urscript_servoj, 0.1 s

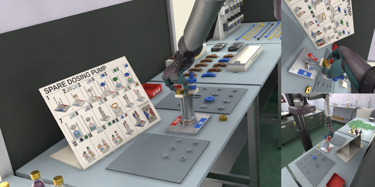R joints -66 90 -44 103 43 -1 15, 488 49 960, -7 -49 -87, 99 -13 -1, 18, tips 19 22 124, 15 68 125, 6 43 64, -10 41 57, -22 41 52. Torso joints 977. Base. Camera -13 1120 1369, 50 -80 -32, -86 -49 -13
servoj([-1.1487, 1.5630, -0.7678, 1.8006, 0.7534, -0.0154, 0.2580])
rq_move(206)
set_thumb([0.019, 0.022, 0.124])
set_index([0.015, 0.068, 0.125])
set_middle([0.006, 0.043, 0.064])
set_ring([-0.010, 0.041, 0.057])
set_little([-0.022, 0.041, 0.052])
set_torso([0.977])
set_base([0.000, 0.000, 0.0000])

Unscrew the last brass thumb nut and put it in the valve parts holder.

servoj([-1.2090, 1.7244, -0.9948, 1.5813, 0.7483, 0.5833, 0.7002])
rq_move(220)
set_thumb([0.015, 0.026, 0.124])
set_index([0.015, 0.064, 0.125])
set_middle([0.006, 0.043, 0.074])
set_ring([-0.010, 0.040, 0.066])
set_little([-0.021, 0.039, 0.060])
set_torso([0.975])
